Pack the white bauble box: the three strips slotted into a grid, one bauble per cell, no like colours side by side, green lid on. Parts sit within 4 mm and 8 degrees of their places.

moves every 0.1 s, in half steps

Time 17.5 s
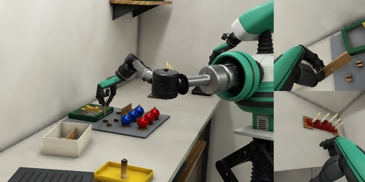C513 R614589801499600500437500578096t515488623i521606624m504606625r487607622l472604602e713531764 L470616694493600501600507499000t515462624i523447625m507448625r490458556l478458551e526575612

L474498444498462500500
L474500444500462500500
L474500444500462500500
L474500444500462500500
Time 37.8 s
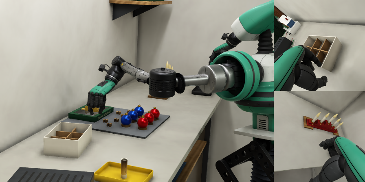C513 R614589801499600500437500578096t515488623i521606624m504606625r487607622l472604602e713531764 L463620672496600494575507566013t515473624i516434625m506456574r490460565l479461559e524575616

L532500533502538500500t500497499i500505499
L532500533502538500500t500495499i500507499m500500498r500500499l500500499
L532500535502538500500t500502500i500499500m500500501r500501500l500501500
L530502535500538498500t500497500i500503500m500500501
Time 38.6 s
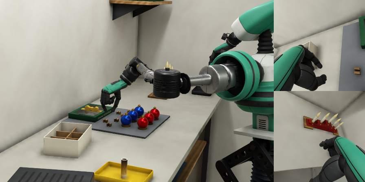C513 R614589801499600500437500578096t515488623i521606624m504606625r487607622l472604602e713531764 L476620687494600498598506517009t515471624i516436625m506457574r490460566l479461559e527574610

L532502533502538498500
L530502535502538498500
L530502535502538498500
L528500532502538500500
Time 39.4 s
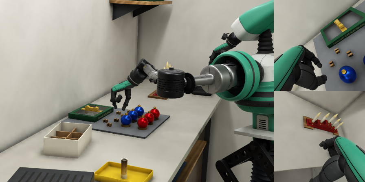C513 R614589801499600500437500578096t515488623i521606624m504606625r487607622l472604602e713531764 L486621699495600502593506465010t515471625i516435625m506456574r490460566l479461559e530573605

L541520548500512500500
L540524546
L530522533
L515512516
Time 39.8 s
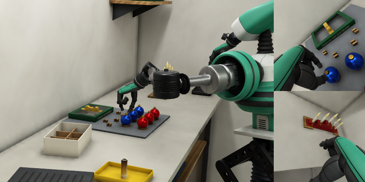C513 R614590801499600500437500578096t515488623i521606624m504606625r487607622l472604602e713531764 L493626707495600502592506462010t515471625i516435625m506456574r490460566l479461559e527575610

L505504505
hold
hold
L500510500500502500500t500496500i500501500
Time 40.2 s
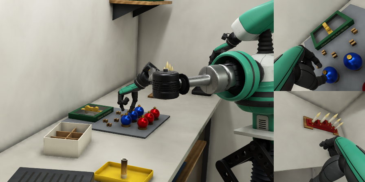C513 R614589801499600500437500578096t515488623i521606624m504606625r487607622l472604602e713531764 L494626707495600502592506462010t515471625i516435625m506456574r490460566l479461559e527576611

L500518500t500494500i500504500
L498522500
L498518500t500495500i500504500
L500512500t500495500i500504500
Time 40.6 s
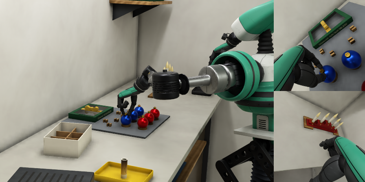C513 R614589801499600500437500578096t515488623i521606624m504606625r487607622l472604602e713531764 L493630707495600502592506461003t515466625i516440625m506457574r490460566l479461559e527576611

Lt500499499i500504500
Lt500499499i500504500
Lt501494498i501504498
Lt501488497i501508497m500500497r500499498l500499498
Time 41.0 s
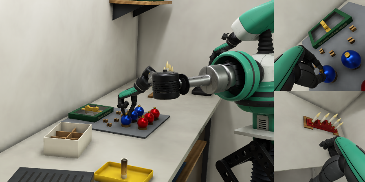C513 R614589801499600500437500578096t515488623i521606624m504606625r487607622l472604602e713531764 L493630707495600502592506461002t515466625i516442625m506456574r490460566l479461559e527576611

Lt501490498i501506498r500500497l501500497
Lm500500497l501500497
Lm500500497r500500497l501499498
L498500500m500500497
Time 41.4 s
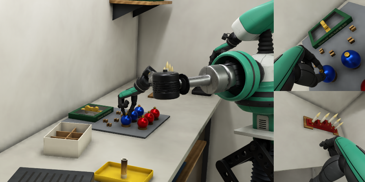C513 R614589801499600500437500578096t515488623i521606624m504606625r487607622l472604602e713531764 L494630707495600502592505461001t515465625i516441625m506456570r490460562l479460556e527576611

L498484500
L498462498t501491497i501507497m500500498r500499499l500500499
L495432497t501490497i501509497m500500498r500499498l500500498
L490414490500498500500t501489496i502511496m500500497
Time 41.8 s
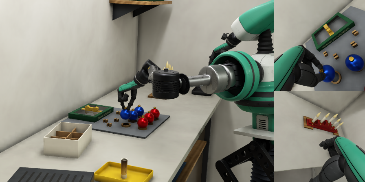C513 R614589801499600500437500578096t515488623i521606624m504606625r487607622l472604602e713531764 L493621707495600502592506462000t515464624i516441625m506456568r490459560l479460554e527575611

L474428468500490500500t501488496i502512496r499499498l500499498
L456458445500480498500t501487496i502513496m500500497r499499498
L439484425500474498500
L431494416500472500500t501486496i502513495m500499498r500499498l500499498
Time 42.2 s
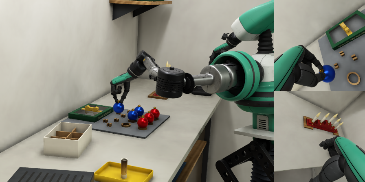C513 R614589801499600500437500578096t515488623i521606624m504606625r487607622l472604602e713531764 L483613695495600501597505475000t515464624i516442625m507456564r490458558l478459553e530573606

L431498414500470500500
L431500414500470500500
L428500413500470500500
L428500413500470500500
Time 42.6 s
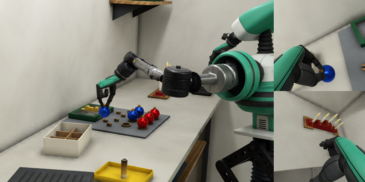C513 R614589801499600500437500578096t515488623i521606624m504606625r487607622l472604602e713531764 L469613677496600501600504496000t514463625i516442625m507455564r490457557l478458551e534570599

L428498413500470500500
L430500412498470500500
L431500414498470500500
L431500414500470500500
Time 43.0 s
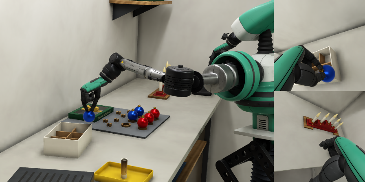C513 R614589801499600500437500578096t515488623i521606624m504606625r487607622l472604602e713531764 L454613659496600500598504517000t514463625i516442625m507455564r490457557l478458551e536569598

L429498415500470502500
L429498415500470502500
L431498414498470500500
L431500414498472500500
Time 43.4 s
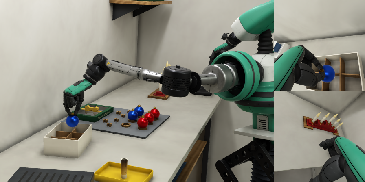C513 R614589801499600500437500578096t515488623i521606624m504606625r487607622l472604602e713531764 L440613641497600499593503538000t514463625i516442625m507455564r490457557l478458551e534570600

L433500418498472500500
L439498427500474502500
L454498445500480502500
L469498463498488502500
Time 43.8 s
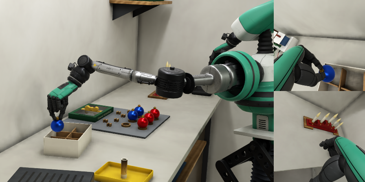C513 R614589801499600500437500578096t515488623i521606624m504606625r487607622l472604602e713531764 L429613627498600499585502552000t514463625i516442625m507455564r490457557l478458551e530572605

L485498482498494502500
hold
hold
hold
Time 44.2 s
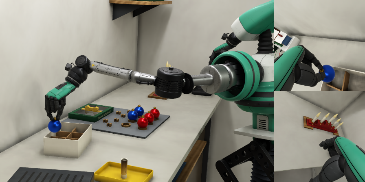C513 R614589801499600500437500578096t515488623i521606624m504606625r487607622l472604602e713531764 L428613626497600499584504553000t514463625i516442625m507455564r490457557l478458551e529573607

L501516504
L501536506
L503558506
L502568502
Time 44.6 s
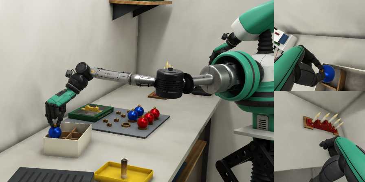C513 R614589801499600500437500578096t515488623i521606624m504606625r487607622l472604602e713531764 L428621627497600498585504553000t514463625i516442625m507455564r490457557l478458551e529574606

L502562500
L502546500
L502532500
L500522500
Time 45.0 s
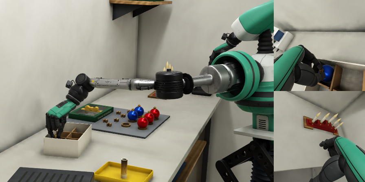C513 R614589801499600500437500578096t515488623i521606624m504606625r487607622l472604602e713531764 L428631627497600498584504553000t514463625i516442625m507455564r490457557l478458551e529575606

L500510500
hold
hold
L500500500t502490497i502509497m500500499r500499499
L500502500t501497499i501503499r500500499
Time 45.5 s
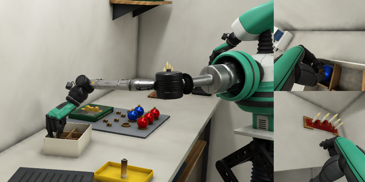C513 R614589801499600500437500578096t515488623i521606624m504606625r487607622l472604602e713531764 L428632627497600498584504553000t515463625i516441625m507455563r490457556l478458551e529575607

Lt500501500i500499500m500500501r500501500
Li499499500m500500501r500500501
Lt499502500i499498500
L500496500t500502500
